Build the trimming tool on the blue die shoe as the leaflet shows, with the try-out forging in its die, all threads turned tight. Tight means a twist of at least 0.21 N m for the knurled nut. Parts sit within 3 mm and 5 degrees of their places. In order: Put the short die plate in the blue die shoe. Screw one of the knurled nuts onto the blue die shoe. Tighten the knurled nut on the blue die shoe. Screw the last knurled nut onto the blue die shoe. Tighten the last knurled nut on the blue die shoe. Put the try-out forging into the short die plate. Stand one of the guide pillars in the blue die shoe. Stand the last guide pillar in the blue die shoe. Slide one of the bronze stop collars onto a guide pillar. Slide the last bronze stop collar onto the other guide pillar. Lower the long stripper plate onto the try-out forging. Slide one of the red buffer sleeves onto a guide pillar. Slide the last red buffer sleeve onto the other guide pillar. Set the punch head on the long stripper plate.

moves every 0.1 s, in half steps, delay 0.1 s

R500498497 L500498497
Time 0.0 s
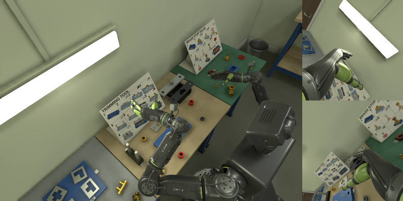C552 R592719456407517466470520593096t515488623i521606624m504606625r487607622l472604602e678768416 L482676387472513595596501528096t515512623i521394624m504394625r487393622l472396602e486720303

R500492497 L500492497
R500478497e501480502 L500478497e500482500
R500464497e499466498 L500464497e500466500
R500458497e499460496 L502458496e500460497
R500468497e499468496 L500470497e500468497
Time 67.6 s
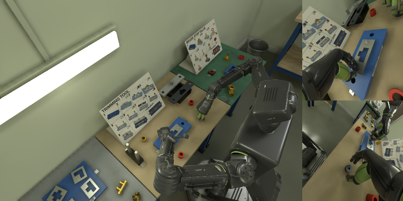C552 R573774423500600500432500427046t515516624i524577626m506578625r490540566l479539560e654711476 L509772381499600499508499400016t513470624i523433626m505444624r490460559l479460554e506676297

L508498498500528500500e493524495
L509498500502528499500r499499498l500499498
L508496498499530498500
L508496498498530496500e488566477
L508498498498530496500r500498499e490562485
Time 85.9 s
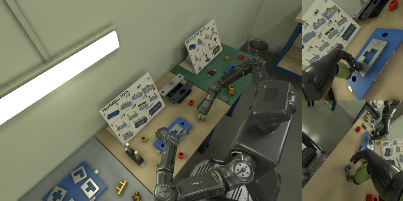C552 R573774423500600500432500427046t515516624i524577626m506578625r490540566l479539560e654710476 L506772381498600501540501408000t515453619i526442625m509446624r490458556l478458551e504701286

hold
Lt506477487i499520491
Lt506479487
Lt506480488i500520492m499516491
Lt504489493i501514494m499509494r500500501l501501501
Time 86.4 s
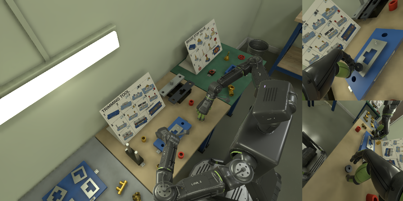C552 R573774423500600500432500427046t515516624i524577626m506578625r490540566l479539560e654710476 L506772381498600500540501408000t515450619i523444625m506447624r490457556l478458551e504701286

Lt501511502i500497499m500493500r500501504l501502503
Lt498534507i497482501m500474504r500501506l501503506
Lt499539507i499482500m500475505r500502508l501502506
Lt500545508i500484500m501481503l500501505
Lt502544506i500494499m501492500
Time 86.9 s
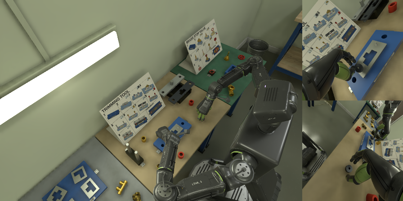C552 R574774423499600500432500427046t515516624i524577626m506578625r490540566l479539560e654710476 L507770381498600501539502408019t515462619i524427626m505429626r490459563l479461557e504700286

Lt501535503m501496500r500500502
Lt500503501i500501500m500499500
Lt500489501
Lt499485501m500501500
Lt499491500
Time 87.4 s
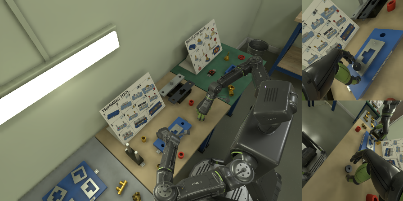C552 R573774423500600500432500427046t515516624i524577626m506578625r490540566l479539560e654710476 L508772381499600500540500408047t516486624i524424625m506424626r490460566l478461559e504701286

hold
hold
Lt500499500
hold
L500498500499502498500
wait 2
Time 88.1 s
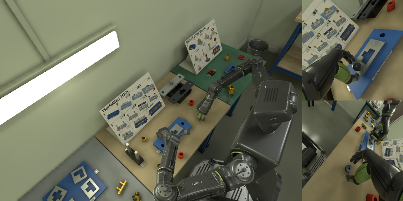C552 R573774423500600500432500427046t515516624i524577626m506578625r490540566l479539560e654710476 L508772381500600500539500408043t515482624i524424625m506424626r490460566l478461559e504701286

L502498499
hold
L504498500t500498500i499501500m500502499
L512496498t500494500i499503500m500504499r500500498l501499499
L514492497t500499500i500501500m500501500r500501500l501500500
L510486497
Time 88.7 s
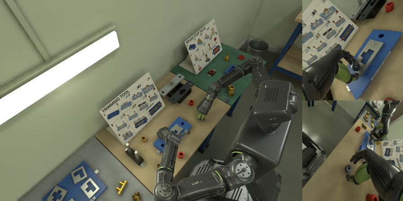C552 R573774423500600500432500427046t515516624i524577626m506578625r490540566l479539560e654710476 L509771381500600499539499408037t515479624i523426625m506427625r490460565l479461559e504701286

L504482498r500500501l500500501
L502480499
L502484499500486500500
L504490498500448500500e493522524
L505496497499414498500e485528553
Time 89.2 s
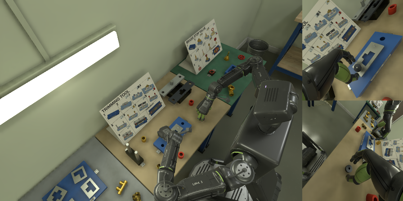C552 R573774423500600500432500427046t515516624i524577626m506578625r490540566l479539560e654710476 L509768380500600499548499412040t515481624i524426625m506426625r490460566l479461560e504699286

L505498497500400500500
L504500500501410502500
L503506501499448503500
L502510499498484501500
L502514495
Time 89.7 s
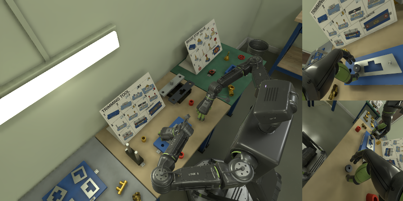C552 R573774424500600500432500427046t515516624i524577626m506578625r490540566l479539560e653710476 L510768381500600499592500462040t515481624i524426625m506426625r490460566l479461560e501705302

L502514495e500500504
L501512497
L500508500
hold
hold
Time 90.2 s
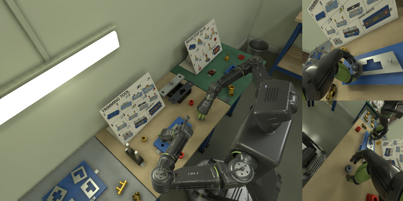C552 R573774423500600500432500427046t515516624i524577626m506578625r490540566l479539560e654710476 L510772380500600499592500461040t515481624i524426625m506426625r490460566l479461560e501706303

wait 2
L499498498500502500500t500498500i500503500m500503500
L499498498500506500500t500495500i500505500m500505500
L499498498500506500500i500505500m500505500
L502498499500506500500t500495500i500505500m500505500
L502498499500508500500t500496500i500505500m500505500
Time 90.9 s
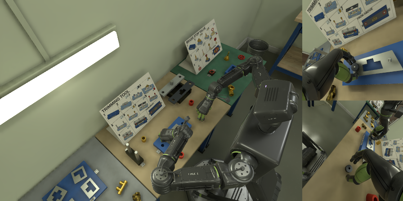C552 R573774423500600500432500427046t515516624i524577626m506578625r490540566l479539560e654710476 L510772380500600499591499458031t515476624i524431625m506431625r490460566l479461560e501706302

L501498497500512500500t500496500i500505500m500505500
L501498497502530499500t500499500i500501500m500505500
L499498498502550499500t500501500m500505500
L499498498501560502500m500505500
Re498498501 L500498500501560502500t500493499i499505499m500503499e509486454
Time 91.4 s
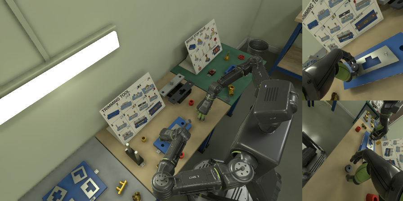C552 R573774423500600500432500427046t515516624i524577626m506578625r490540566l479539560e654710476 L510772380501600499579499438025t515474625i524433626m506437626r490460566l479461560e501706295

L503498501502560499500t501482495i499510497m500506496r500500497l500500498
L503496501502558499500t501481495i498511497m500506496l501500497
L505496502502538499500t502480493i498514496m500507496r500500497
Lt502477492i498517495m500507496r500500497l501499497
Lt501474490i498519494m500508496r500500497
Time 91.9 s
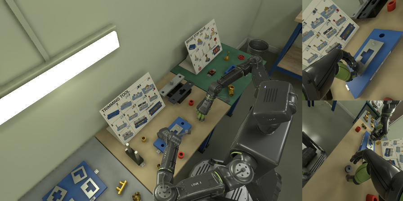C552 R573774423500600500432500427046t515516624i524577626m506578625r490540566l479539560e653710476 L509772380500600500540500408018t516471624i523433626m506442623r490460563l479461557e504703286

Lt502471488i498521493m500509496r500500497l500500498
Lt502467486i497523492m499511495r500500497l500500498
Lt502466485l500500498
L503498501500500500500t503464484i497526491m500512495r500499497l500499498
Lm501510496l500499498
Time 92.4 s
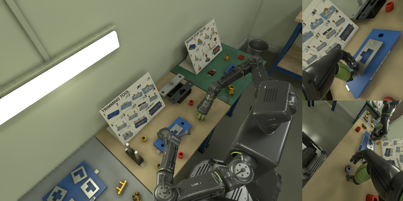C552 R573774423500600500432500427046t515516624i524577626m506578625r490540566l479539560e653710476 L509772380500600500539500408016t516469624i523433626m505445623r490460559l479460553e504703285

Lm500506497
L510498501t508468485i493530489m499504499r500499499l500499499
Lt509472485i494524491m499510495l500499499
hold
Lt510472486i492522492m500513494r499499499
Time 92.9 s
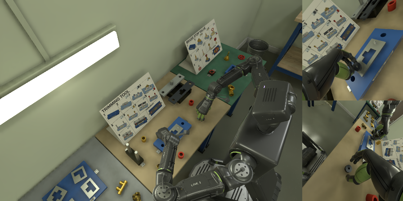C552 R573774423500600500432500427046t515516624i524577626m506578625r490540566l479539560e654710476 L507772381500600500540500408000t509458621i528438626m505449622r490459557l478458551e504703285

Lt510473486m502511495
Lt510476487i494521492m501510495
Lt508490494i498512495m500499499r500501502l501501502
Lt507513502i500497499m501484503r500502506l501501503
Lt506527503i500488499m503479503l501502507
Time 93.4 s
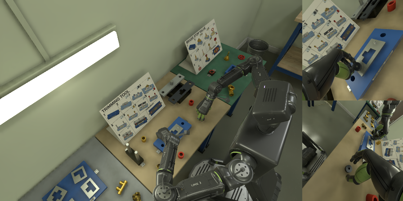C552 R573774423500600500432500427046t515516624i524577626m506578625r490540566l479539560e654710476 L507772380499600500540501408000t509457621i524437626m502449622r490458556l478458551e504703285

Lt507529504i500487499m501478503l501502506
Lt507523502i499489499m501487501r500500502
Lt502506501i499496500r500500502l500501502
Lt500498500i499500500m501499500l500500502
Lt499495500i500502500r500500502
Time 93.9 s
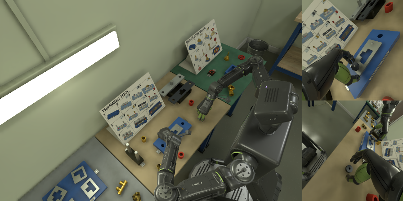C552 R574774423500600500432500427046t515516624i524577626m506578625r490540566l479539560e654710476 L509772380500600500539500408050t517488624i523423625m505424626r490460563l479461558e504703285

Lr500500502
Lt499498500
hold
hold
L504498500500466500500i500499500m500501499
L506498499500432500500t500491499i500504500m500505499r500500499l500500499
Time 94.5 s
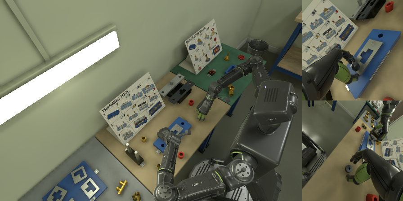C552 R574774423500600500432500427046t515516624i524577626m506578625r490540566l479539560e653710476 L509772380500600500539500408043t515482624i523424625m506424626r490460566l479461560e504703285

L507498501500418500500t500497500i500503500m500504500r500500501e486514562
L504498500500416500500t501490499i500505500m500505499r500500499
L504496500498416501500t500502500i500499500m500499500r500500501l501500500
L504498498498422501500t500491499i500504500m500504499r500500499l501500499
L504498498498450501500t499504501i500499501m500499501r500500501l500500501e497508554
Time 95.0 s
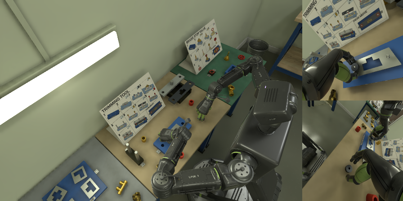C552 R573774423500600500432500427046t515516624i524577626m506578625r490540566l479539560e653710476 L510772380501600500593499463033t515476624i523428625m506428625r490460565l479461559e501708305

Lm500499501
Lt500506501i500498500l500500501
Lt501502500
hold
hold
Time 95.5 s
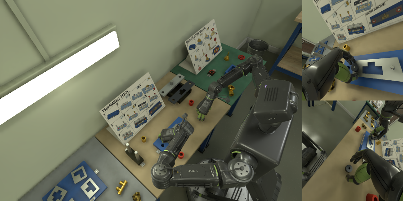C552 R573774423500600500432500427046t515516624i524577626m506578625r490540566l479539560e653710476 L510772380500600499597499477037t515479624i523428625m506428625r490460566l479461560e501708308

L502498499500502500500t500495500i500505500m500505500
L501498497500504500500
L501498497500506500500t500495500m500505500
L501498497500508500500t500496500i500505500m500505500
L501498497503508501500t500496500i500505500m500505500
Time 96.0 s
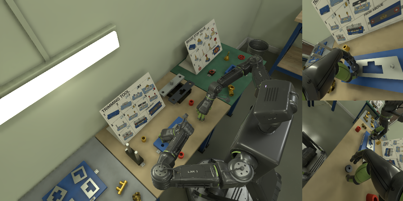C552 R574774423500600500432500427046t515516624i524577626m506578625r490540566l479539560e653710476 L510772380500600499596499472026t515474624i523432625m506434626r490460566l479461560e501708306

L501498497503512501500t500501500i501500500m500505500
L502498499500536500500i500499500m500506500
L500498500500562500500t500497499i500503499m500501499e504486441
L500498500500574500500t501482496i499510498m500507497r500500498l500500498
L502498499500576500500t502471491i498516496m500511494r500500497l501500497
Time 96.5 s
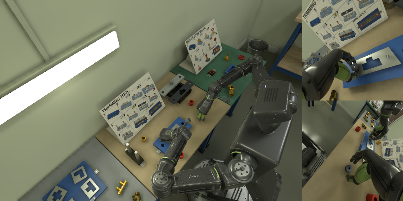C552 R573774423500600500432500427046t515516624i524577626m506578625r490540566l479539560e653710476 L510772380500600499582499442023t516474624i524433626m506439625r490460566l479461560e501706299

Re498498501 L502496499502576499500t502472490i498516495m500512494e513482443
L502496504502572499500t500472489i497518494r500500497l501499497
L505496504503546501500t499469487i497521493m499512494r500500497
Lt498466485i497523492m499512494l500500498
Lt501465484i498524491r500500497l500500498
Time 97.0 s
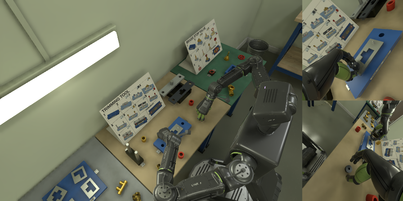C552 R573774423500600500432500427046t515516624i524577626m506578625r490540566l479539560e653710476 L509772380500600500540500408014t513468623i523433626m506445623r490460561l479460555e504703285

Lt506465484i497526490m500510495l500500498
Li497527490m500509496r500499497l500499498
Lt511473488i496527490m499508497l500499498
L504496500500500500500t511470485i496524491m499509496r500499498l500499498
Li493523492m499511495r500499498
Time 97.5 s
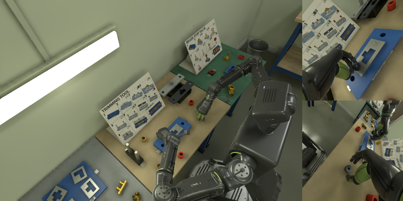C552 R573774423500600500432500427046t515516624i524577626m506578625r490540566l479539560e653710476 L507772381499600500540501408000t509455620i527438625m506449622r490459558l478459552e504703285

Lt510475487i493522492m499512494l500499499
Lm498513493r500499499
Lt510475487i498523491m499515492r500498499
Lt509474486i499522491
L518500499m498517491
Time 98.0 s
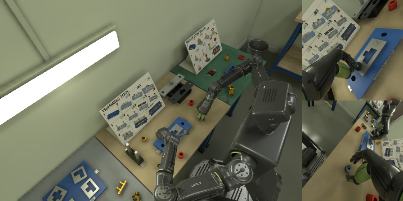C552 R573774423500600500432500427046t515516624i524577626m506578625r490540566l479539560e654710476 L506772381498600501540501408000t513451619i524442626m506446624r490458556l478458551e504703285

Lt504482489
Lt504487491i500520492m499511494
Lt501501498i501511496m499500499r500502502l501501502
Lt498524505i502492500m499484503r500502506l501503504
Lt496537506i499485501m499476504r500503507l501502507
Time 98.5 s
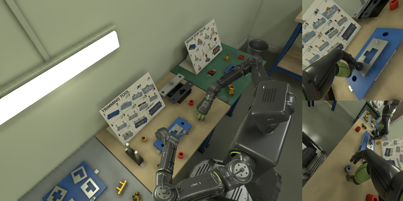C552 R573774423500600500432500427046t515516624i524577626m506578625r490540566l479539560e654710476 L506772381498600501540501408000t518446616i524442626m507451622r490458557l478459552e504703285

Lt499540507i501482501m499479504r500501508
Lt500544507i501486500m500481503l500500504
Lt506538504i500494499r500500502
Lt502513501i500499500r500500501
Lt500495501
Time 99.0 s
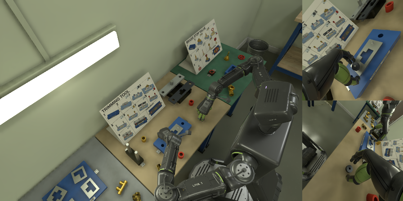C552 R574774423499600500432500427046t515516624i524577626m506578625r490540566l479539560e654710476 L509772380499600500539500408055t516494623i524423626m506424626r490460565l479461559e504703285

Lt499488501i500501500
Lt499490501
Lm500501499
Lt500497501i500501500m501501499
Lt500498500
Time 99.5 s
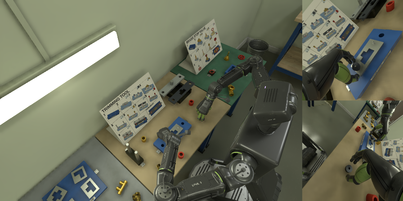C552 R574774423500600500432500427046t515516624i524577626m506578625r490540566l479539560e653710476 L509772380499600500540500408044t515483624i524424626m506424626r490460566l479461559e504703285

Li500503500m501503500
L509498500t500495500i500506500m500505500
L520496503498502496500i500506500m500505500
L520496503t500496500i500506500m500505500
Lt500496500i500506500m500505500
Lt500496500i500507500m500505500
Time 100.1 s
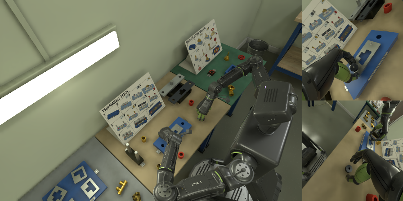C552 R573774423500600500432500427046t515516624i524577626m506578625r490540566l479539560e653710476 L511772381501600499539499408031t515477624i524432626m507431625r490460566l479461559e503703287

L504500498t500496500i499507500m500500499
Lt500495500i499501499m500499499
Lt500495500
Lt500498500
Lt501490497i499511498m500506499r500500499
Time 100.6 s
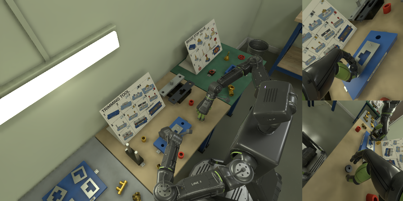C552 R573774423500600500432500427046t515516624i524577626m506578625r490540566l479539560e653710476 L511772381501600499539499408025t515472625i524434626m507431625r490460566l479461559e503703287

Lt502476491i498519495m499513495r500500497l500500498
Lt504464483i497525491m499520492l501500497
Lt502475491i497515495m499513495r500500499l501500499
L498496496t501495499i499500500m500502500r500500502l500500501
L494496497501500502500t500503501i499494501m501497501
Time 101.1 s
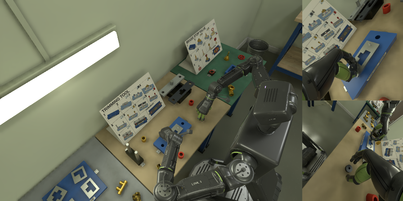C552 R574774423500600500432500427046t515516624i524577626m506578625r490540566l479539560e653710476 L512772381501600499539499408019t515469624i525439625m506432625r491460563l479461557e503703287

L493498495t501505500i500493500m501495500
L493498495t500504500i499494500l500500501
Lm500498500
Lm500502500
L502498499
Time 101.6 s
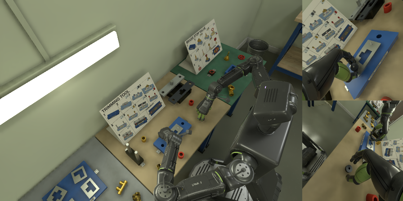C552 R573774423500600500432500427046t515516624i524577626m506578625r490540566l479539560e653710476 L510772381500600499539499408031t515474624i524431626m507427625r490460565l478461559e504703286

hold
Lt500501500i500498500
Lt500502500i500499500
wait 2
Lt500498500i500504499m500502500
L504498498t500495500i500507499m500505500
hold
